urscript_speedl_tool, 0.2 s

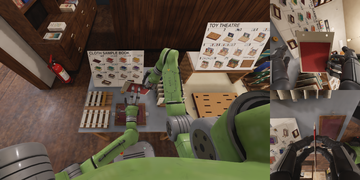R 71 614 389, -34 94 0, 1 0 -100, 0, tips 18 -7 146, 18 9 146, -18 8 146, -18 -7 146. L -22 643 340, -1 0 100, 34 -94 0, 126, tips 18 81 143, 18 -81 142, -18 -81 142, -18 81 142. Base. Head -10 60. Camera 1641, 0 87 50, 100 0 0

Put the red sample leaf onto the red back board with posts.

speedl(in_tool([0.000, 0.000, 0.000, 0.00, 0.00, 0.00]), a=5) # right
rq_move(255) # right
set_thumb([0.000, 0.000, 0.000]) # right
set_index([0.000, 0.000, 0.000]) # right
set_middle([0.000, 0.000, 0.000]) # right
set_ring([0.000, 0.000, 0.000]) # right
speedl(in_tool([0.000, 0.002, 0.056, 0.00, 0.00, 0.00]), a=5) # left
rq_move(0) # left
set_thumb([0.000, 0.000, 0.000]) # left
set_index([0.000, 0.000, 0.000]) # left
set_middle([0.000, 0.000, 0.000]) # left
set_ring([0.000, 0.000, 0.000]) # left
set_base([0.000, 0.000, 0.00])
set_head([0.00, 0.00])
